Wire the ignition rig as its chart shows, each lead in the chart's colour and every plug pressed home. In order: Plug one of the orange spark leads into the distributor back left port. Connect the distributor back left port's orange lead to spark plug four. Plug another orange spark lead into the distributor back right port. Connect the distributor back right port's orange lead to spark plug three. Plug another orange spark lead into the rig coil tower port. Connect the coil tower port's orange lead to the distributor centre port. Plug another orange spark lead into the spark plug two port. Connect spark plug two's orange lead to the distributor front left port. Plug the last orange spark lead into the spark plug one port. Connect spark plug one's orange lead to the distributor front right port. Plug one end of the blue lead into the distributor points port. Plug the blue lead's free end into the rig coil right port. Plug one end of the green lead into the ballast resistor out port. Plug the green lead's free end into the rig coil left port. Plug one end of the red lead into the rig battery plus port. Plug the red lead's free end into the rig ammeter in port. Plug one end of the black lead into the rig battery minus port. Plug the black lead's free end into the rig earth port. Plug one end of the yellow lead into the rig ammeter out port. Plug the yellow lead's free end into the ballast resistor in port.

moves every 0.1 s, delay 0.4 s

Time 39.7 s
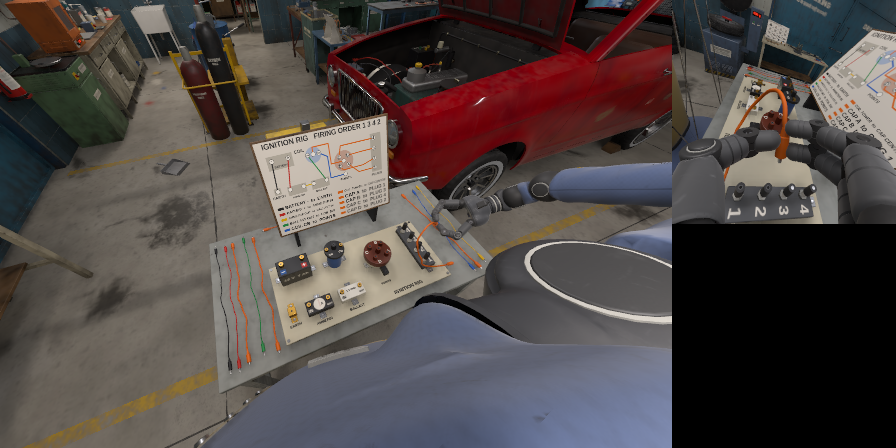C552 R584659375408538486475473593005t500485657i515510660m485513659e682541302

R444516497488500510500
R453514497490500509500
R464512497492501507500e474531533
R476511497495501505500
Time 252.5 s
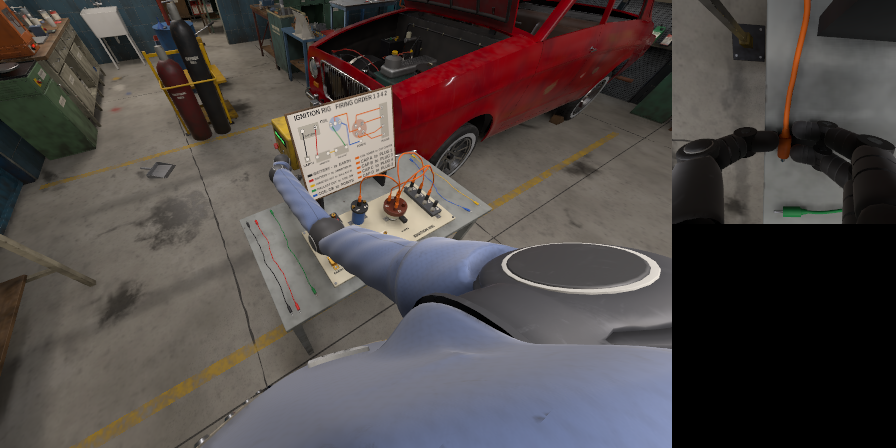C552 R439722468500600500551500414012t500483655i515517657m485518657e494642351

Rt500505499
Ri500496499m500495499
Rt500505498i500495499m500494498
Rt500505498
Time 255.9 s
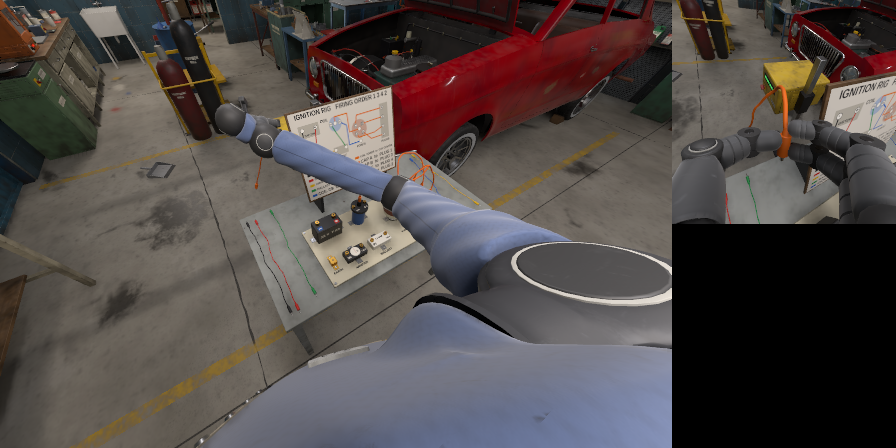C552 R434608445499557582599487510005t500486657i515513659m485515660e550625380

R495480452512476507500
R495485451511476508500e529549457
R495492449510477509500e530548453
R496495450509478509500e538529463
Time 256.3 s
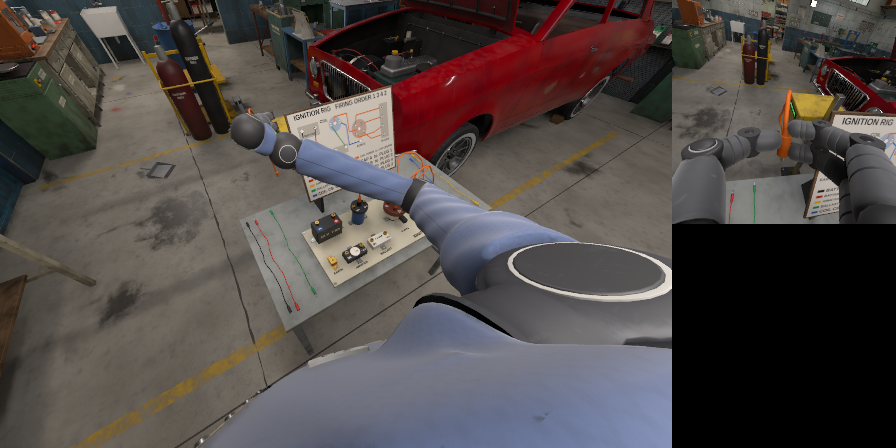C552 R432594430469539587591486538005t500486657i515513659m485515660e564626378

R497503449507478509500e543523464
R498507448507477509500e553509472
R500515447506476509500e559504471
R502520450504476509500e560499471
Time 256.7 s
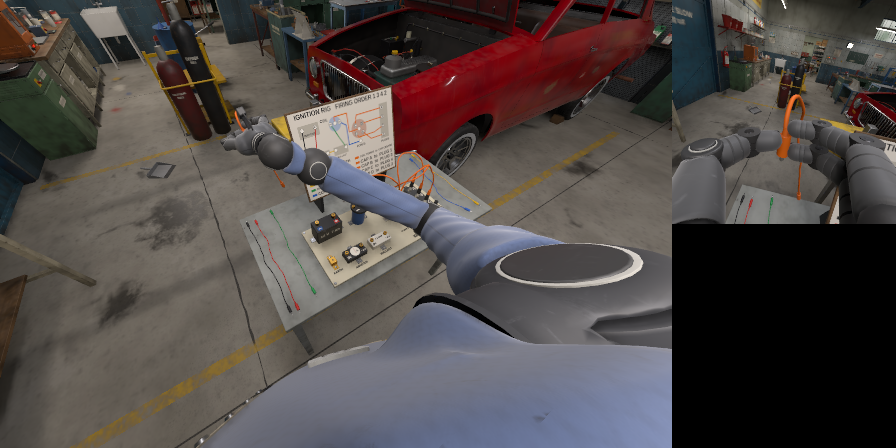C552 R429589410440523577576488563005t500486657i515513659m485515660e576641365

R505526455503477509500e560494471
R508529462502479508500e556491474
R507522475501485505500
R503509489
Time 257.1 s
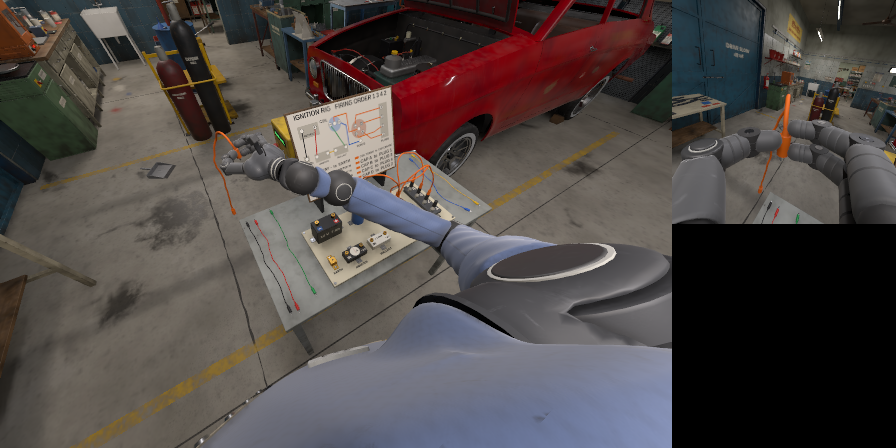C552 R428593389417509556555489583005t500486657i515513659m485515660e593648352

hold
hold
R499499498
hold
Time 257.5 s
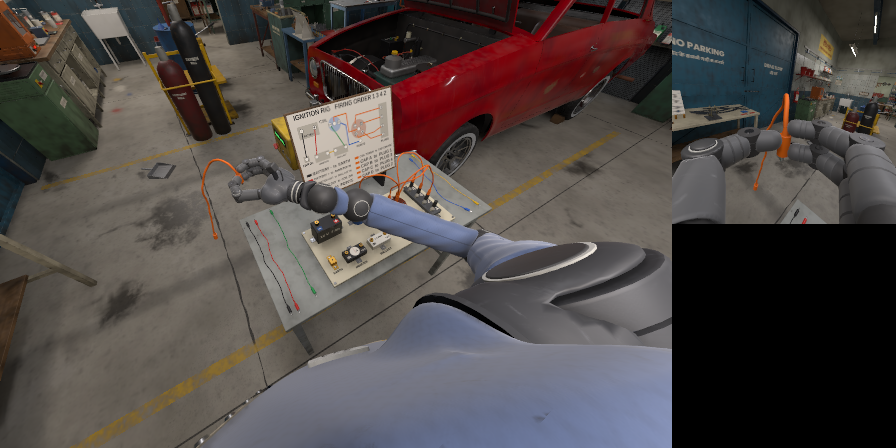C552 R430602376406501535534492594005t500486657i515513659m485515660e611646343

hold
R499499497
R498500497
hold
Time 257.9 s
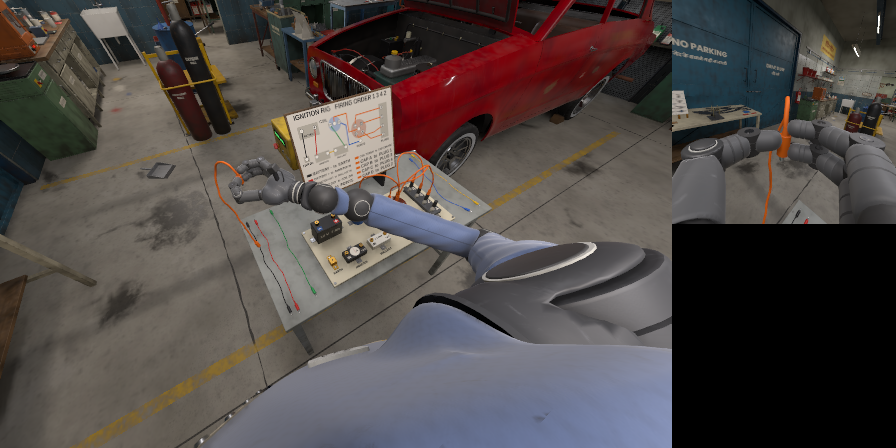C552 R430603376406501534534492594005t500486657i515513659m485515660e613646342

hold
hold
hold
hold
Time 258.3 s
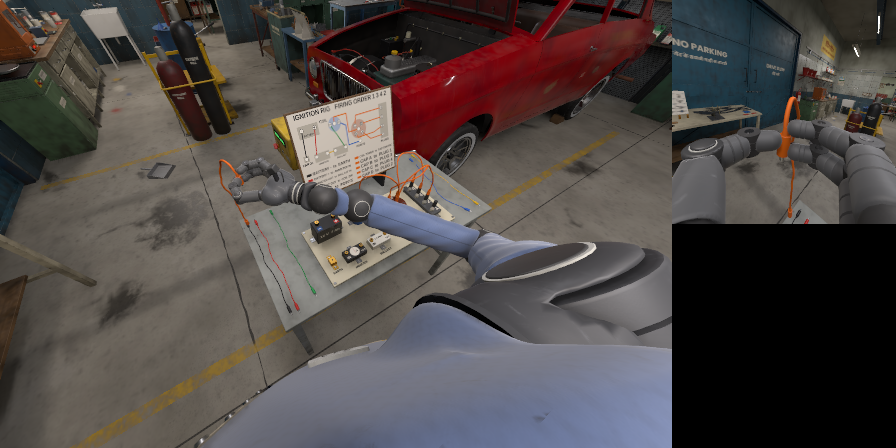C552 R430603375406501534534492594005t500486657i515513659m485515660e612646342

B499499500
B498495499
B497491499
B495487499
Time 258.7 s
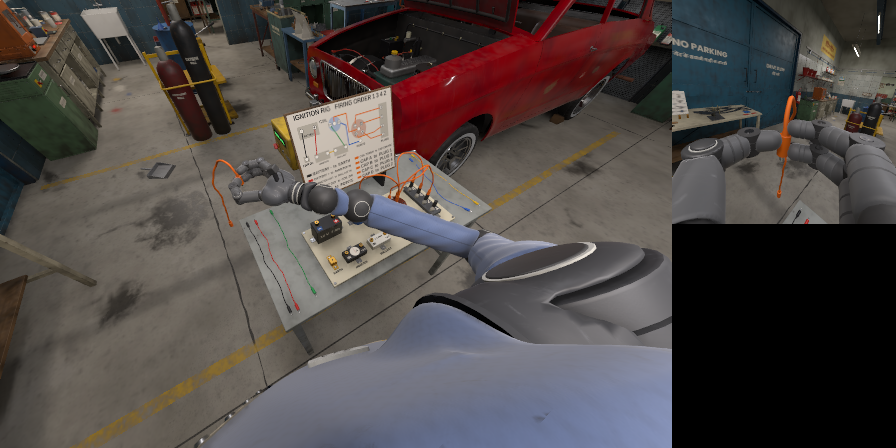C552 R430603375406501534534492594005t500486657i515513659m485515660e612646342

B493483498
B492479498
B491475497
B489471497
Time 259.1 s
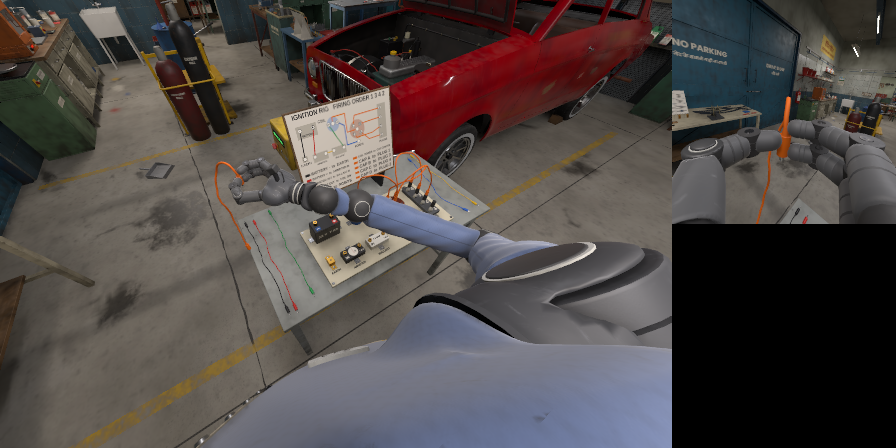C552 R430603376406501534534492594005t500486657i515513659m485515660e613646342

B487467496
B486464496
B485461496
B484458495
